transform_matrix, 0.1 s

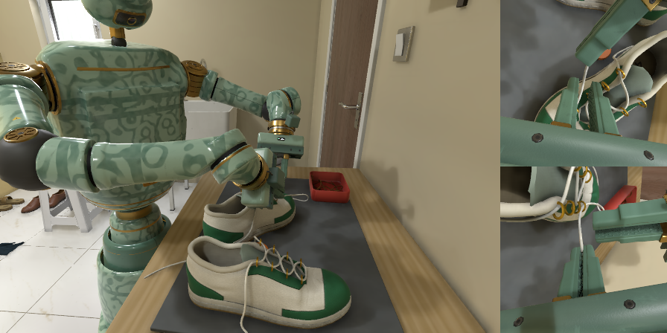R 580 66 130, -4 77 -63, -34 59 74, 2. L 551 102 127, 27 -49 -83, -82 -57 7, 13. Base. Camera 871 -385 406, -59 72 -37, 77 64 0
right matrix: -0.941 -0.337 -0.035 0.580 -0.239 0.587 0.774 0.066 -0.240 0.736 -0.633 0.130; gripper: 0.002
left matrix: 0.505 -0.820 0.270 0.551 -0.661 -0.568 -0.491 0.102 0.556 0.069 -0.828 0.127; gripper: 0.013
base: 0.000 0.000 0.000

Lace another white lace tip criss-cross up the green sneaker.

right gripper: 0.000
left matrix: 0.538 -0.777 0.325 0.553 -0.602 -0.625 -0.496 0.098 0.589 0.071 -0.805 0.120
